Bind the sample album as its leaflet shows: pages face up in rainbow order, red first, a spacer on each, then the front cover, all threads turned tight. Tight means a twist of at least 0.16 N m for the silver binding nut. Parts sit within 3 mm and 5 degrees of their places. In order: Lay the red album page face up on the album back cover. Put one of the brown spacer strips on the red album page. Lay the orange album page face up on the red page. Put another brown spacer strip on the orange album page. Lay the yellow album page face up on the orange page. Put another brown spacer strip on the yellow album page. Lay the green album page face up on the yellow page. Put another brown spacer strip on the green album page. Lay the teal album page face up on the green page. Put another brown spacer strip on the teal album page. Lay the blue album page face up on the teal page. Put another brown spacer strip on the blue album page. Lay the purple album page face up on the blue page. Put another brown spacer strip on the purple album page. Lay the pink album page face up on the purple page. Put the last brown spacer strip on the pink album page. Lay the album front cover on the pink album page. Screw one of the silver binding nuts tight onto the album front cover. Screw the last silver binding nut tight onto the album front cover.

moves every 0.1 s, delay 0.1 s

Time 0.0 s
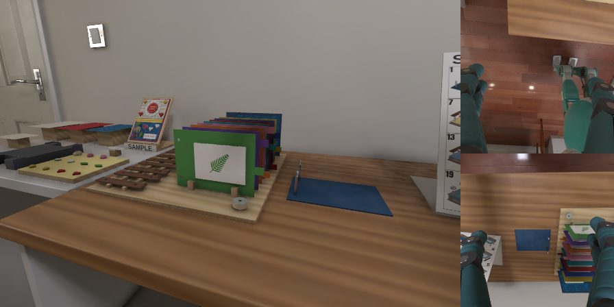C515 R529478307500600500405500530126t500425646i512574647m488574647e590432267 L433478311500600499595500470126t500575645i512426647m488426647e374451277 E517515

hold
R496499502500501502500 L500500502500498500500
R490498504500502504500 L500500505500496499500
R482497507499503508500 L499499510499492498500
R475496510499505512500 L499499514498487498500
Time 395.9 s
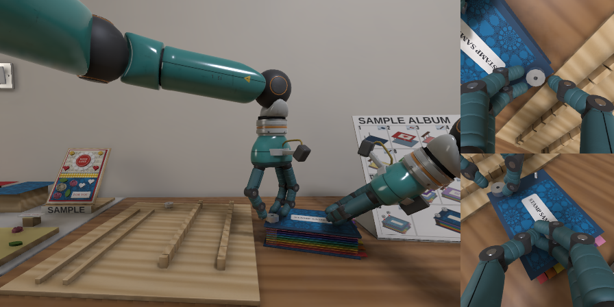C505 R550539352447564555572500569000t500495645i512504646m488504646e580517248 L520537358500600500419500442029t500523645i512475647m488479646e448468338 E536504

L500500500499449500500t500501501i500501500m500499501
L500502500499451500500
L501505501500457500500m500501500
L501507500500467500500
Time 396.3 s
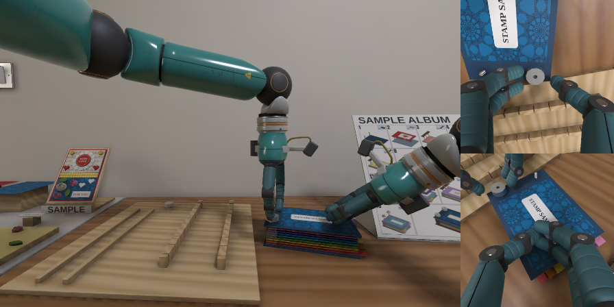C505 R550539353447564555572500569000t500495645i512504646m488504646e580517248 L520537358500600500476500403033t500525646i512475647m488475647e449467338 E536504

L500508500500478500500e502500500
L500506500500488500500
hold
hold
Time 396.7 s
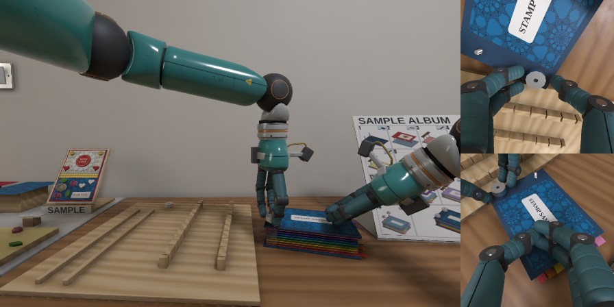C505 R550539353447564555572500569000t500495645i512504646m488503646e580517248 L521540358500600500513500401033t500525646i512476647m488475647e449467338 E536504

hold
Lt500496500i500504500m500504500
Lt500494500i500506500m500505500
Lt500494500i500506500m500505500
Lt500494500i500506500m500505500
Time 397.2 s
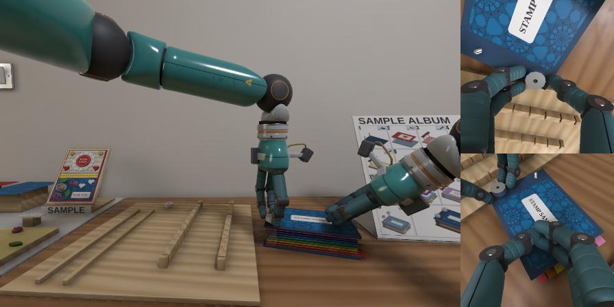C505 R550539353447564555572500569000t500495645i512504646m488503646e580517248 L521540358500600500513500401026t500522646i512479647m488478647e449467338 E536504

Lt500494500i500506500m500505500
Lt500494500i500501500m500505500
Lt500500499i500500499m500506500
Lt500493497i500507497m500504498
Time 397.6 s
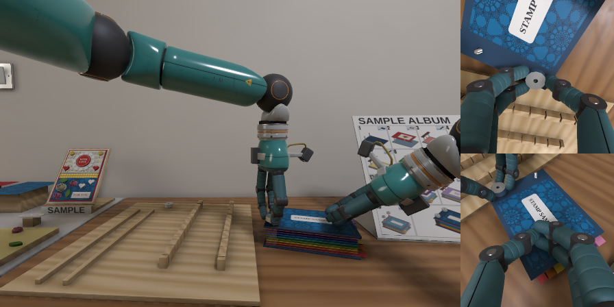C505 R550539353447564555572500569000t500495645i512504646m488503646e580517248 L521540358500600500513500401018t500518646i512481647m488484648e449467338 E536504

Lt500481491i500518493m500513494
Lt500475488i500522492m500517492
Lm500517493
Lt500473486i500522491m500519492
Lt500471484i500524489m500521490
L500502501500506500500t500469482i500526488m500523489
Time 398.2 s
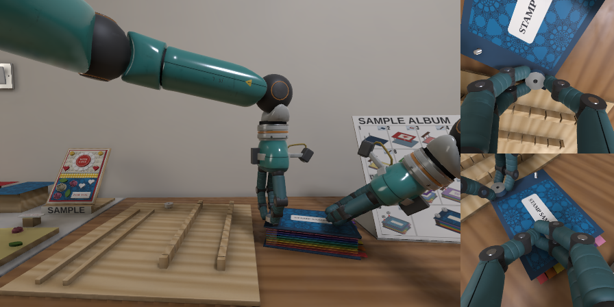C505 R550539353447564555572500569000t500495645i512504646m488503646e580517248 L521540358500600500512500401014t500515645i512484647m488485646e449467338 E536504

L500504501500516500500
L500504501500530500500
L499504501500541500500
L500504501500531500500
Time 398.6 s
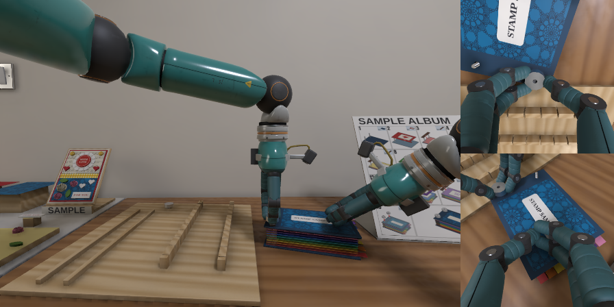C505 R550539353447564555572500569000t500495645i512504646m488504646e580518248 L520540358500600500480500402013t500515645i512483646m488487645e449468338 E536504

hold
Lm500517492
hold
L502503498t500475487i500522491m500513494
L502502498t500490496i500509497m500505498
L502501498t500501500i500500501m500499500
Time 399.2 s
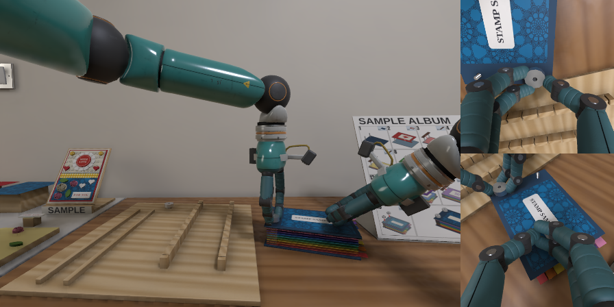C505 R551539353447564555572500569000t500495645i512504646m488504646e580518248 L520540359501600501462501407012t500515645i512482647m488490645e448468338 E536504

L503500498t500502500i500499500m500498500
L503499498t500503500i500498500m500498500
L502495499499501500500t500503500i500496500m500497500
L500489500499500500500t500510500i500492500m500488500
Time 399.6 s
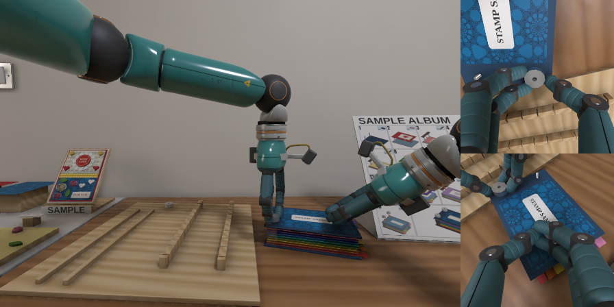C505 R550539352447564555572500569000t500495645i512504646m488503645e580517248 L520540358500600500462500407018t500518645i512479647m488486646e448468338 E536504

L492489506500494500500t500508500m500486500
L482493514500488500500i500497499m500489500
L471496523500482500500t500502500m500496501
L464496528500477500500i500501500e476492497
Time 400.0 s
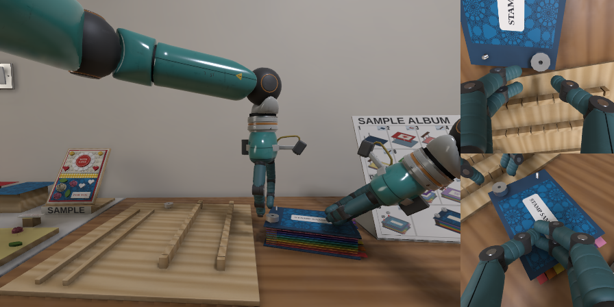C505 R550539353447564555572500569000t500495645i512504646m488504646e580517248 L515536362500600500474500404036t500526645i512473646m488473646e445467338 E536504

L460497530499474500500
L461497531499473500500m500501500
L461499531500471500500
L461499530500470500500
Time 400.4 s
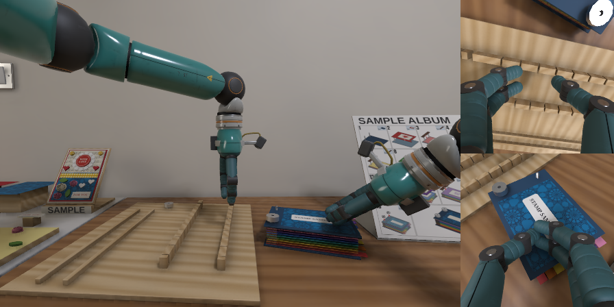C505 R550539353447564555572500569000t500495645i512504646m488504646e580517248 L498534376501600499513499401036t500527645i512474647m488474647e435464337 E536504

L460500530500469500500
L461502530500469501500
L461504531500470501500
L461505531500471500500
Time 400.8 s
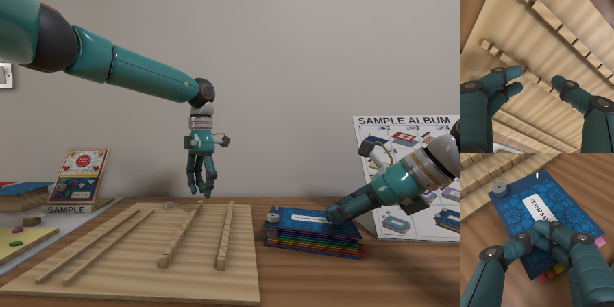C505 R550539353447564555572500569000t500495645i512504646m488504646e580517248 L481535389500600500557500418036t500527645i512474647m488474647e429465336 E536504

L461507530500472500500
L462508529500475500500
L465509527500478500500
L470509523500481501500
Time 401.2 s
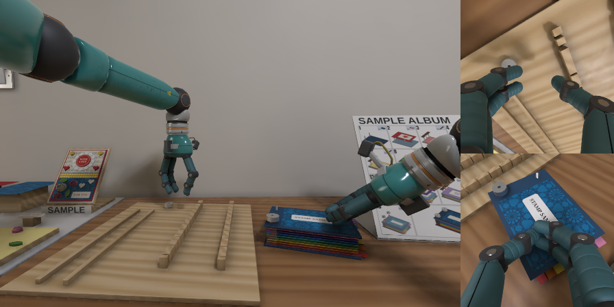C505 R550539353447564555572500569000t500495645i512504646m488503646e580517248 L463538402501600499585499447036t500527645i512474647m488474647e430468336 E536504

L481509515500488501500
L491509508501495500500
L497506504501498500500
L499503501
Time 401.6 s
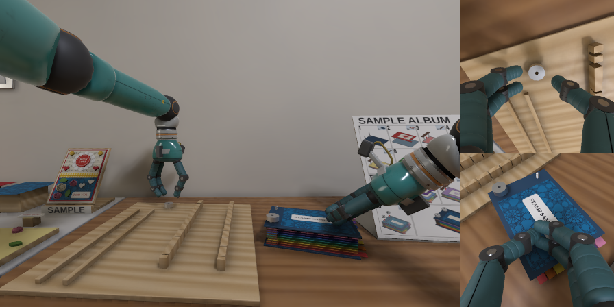C505 R550539352447564555572500569000t500495645i512504646m488503645e580517248 L456541408501600500592499462036t500527645i512474647m488474647e435473337 E536504

hold
hold
L500507499
L501514498
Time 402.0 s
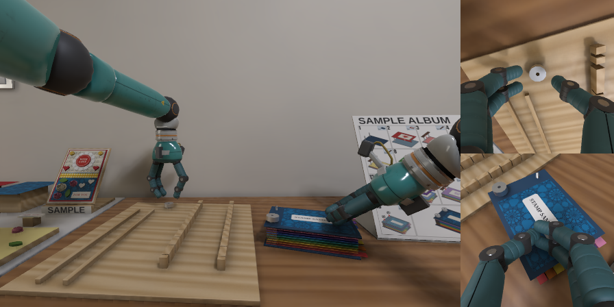C505 R550539353447564555572500569000t500495645i512504646m488503646e580517248 L456542408500600500592500462036t500527645i512474647m488474647e434473337 E536504

L501517498
L501515500
L500510500
hold
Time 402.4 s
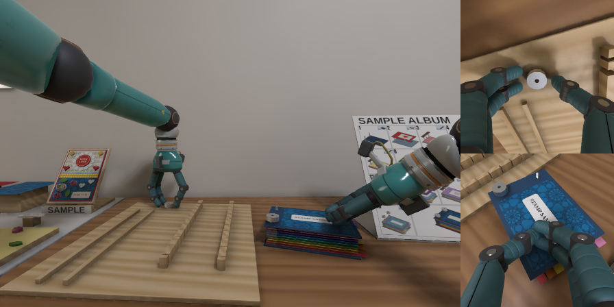C505 R550539353447564555572500569000t500495645i512504646m488504646e580517248 L456548407500600500592500462036t500527645i512474647m488474646e434476337 E536504

hold
Lt500492500i500508500m500508500
Lt500498500i500502500m500502500
Lt500490497i500509498m500508498
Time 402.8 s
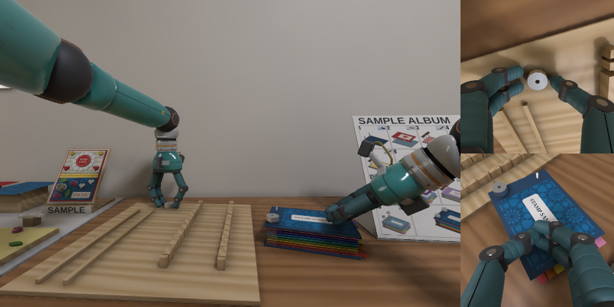C505 R550539353447564555572500569000t500495645i512504646m488504646e580517248 L456548407500600500592500462029t500523645i512476647m488477646e434476337 E536504

Lt500481492i500516495m500515495
Lt500475489i500521493m500520493
hold
L501496500t500481492i500517494m500516495
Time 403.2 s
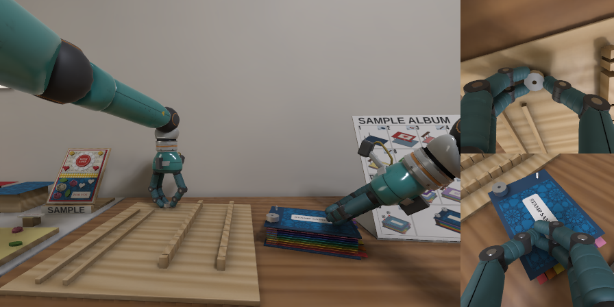C505 R550539353447564555572500569000t500495645i512504646m488503646e580517248 L456549407500600500592500462014t500515642i512483645m488484644e434476337 E536504

L502490500
L507485498500491500500i500518493m500516494
L517483494500476500500t500481491e499485501
L526483491499465501500e504484500
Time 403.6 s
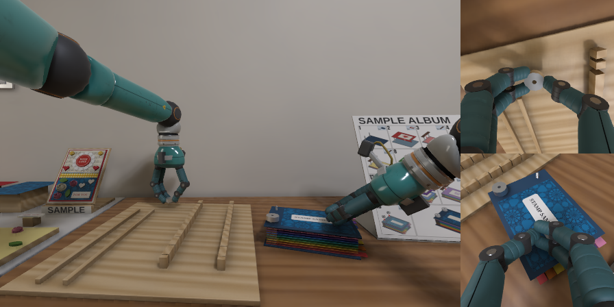C505 R550539353447564555572500569000t500495645i512504646m488503645e580517248 L460543406500600500598500478014t500514643i512483645m488484645e433472337 E536504

L532482490499460500500
L533484489499458500500
L532486489499457500500
L531489490499457500500
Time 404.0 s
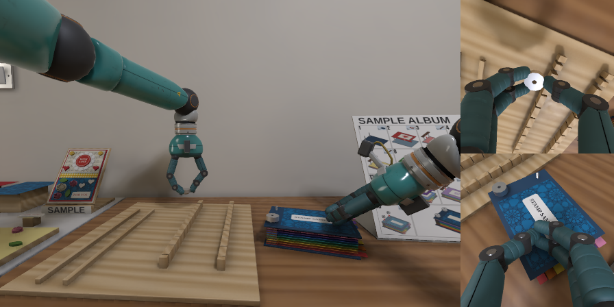C505 R550539353447564555572500569000t500495645i512504646m488503646e580517248 L472537402500600500595500531014t500514643i512483645m488484645e435468337 E536504

L529491490499457500500
L527493491499457500500
L526495492500457500500
L524497492500457500500
